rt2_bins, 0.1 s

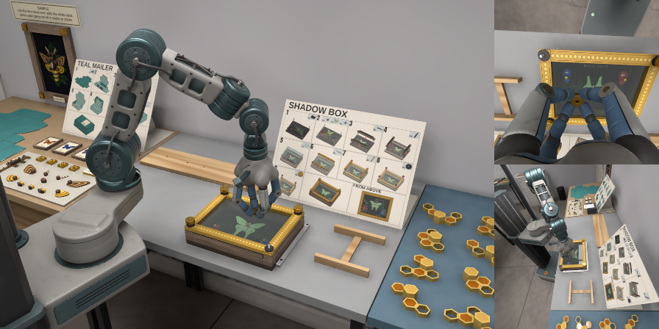R 439 -187 113, 1 1 -100, 46 89 1, 18, tips 0 -18 156, 19 0 157, 0 19 157, -18 0 157. Base. Camera -345 -940 846, 62 62 -48, 69 -72 -4

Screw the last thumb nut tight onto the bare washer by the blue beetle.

0 118 111 127 129 128 153 250 128 128 128 128 128 128 128 128 128 128 128 128 128 128 128
